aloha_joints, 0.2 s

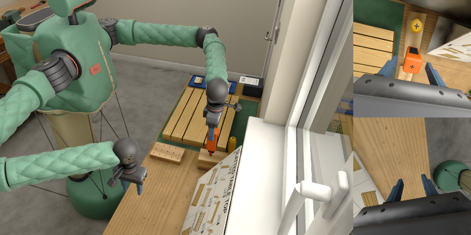R joints 107 88 -113 127 -94 85 -51, 545 -498 132, 0 0 -100, -100 -1 0, 48. L joints 92 10 -88 86 90 -92 76, 776 -183 218, 2 0 -100, 0 -100 0, 73. Torso joints 601. Base. Camera 903 -1049 1009, -24 73 -64, 95 32 0
[1.607, 0.171, -1.538, 1.503, 1.577, -1.603, 1.329, 0.66, 1.867, 1.528, -1.971, 2.220, -1.636, 1.475, -0.886, 0.43, 0.601, 0.000, 0.000, 0.000]

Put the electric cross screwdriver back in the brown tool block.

[1.647, 0.168, -1.521, 1.496, 1.616, -1.631, 1.326, 0.66, 1.868, 1.528, -1.970, 2.220, -1.635, 1.476, -0.887, 0.43, 0.601, 0.000, 0.000, 0.000]
